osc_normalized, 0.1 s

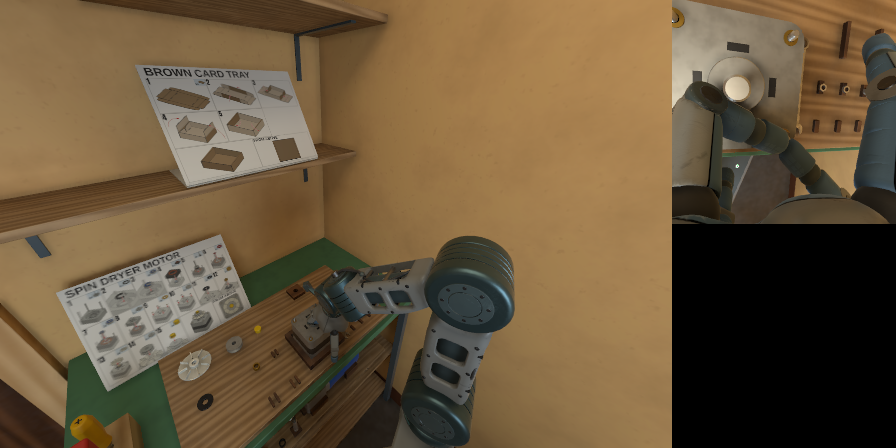R 476 -44 100, 39 -12 -91, -30 -95 0, 0, tips 0 -8 127, 98 0 156, 0 8 126, -97 0 156. Base. Camera 23 129 729, 80 -33 -50, -38 -93 0

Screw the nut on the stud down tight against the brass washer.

[0.000, 0.000, 0.000, 0.000, 0.000, 0.000, 0.99, 0.000, -0.013, 0.000, 0.000, 0.000, 0.000, 0.000, 0.013, 0.000, 0.000, 0.000, 0.000, 0.000, 0.000, 0.000]
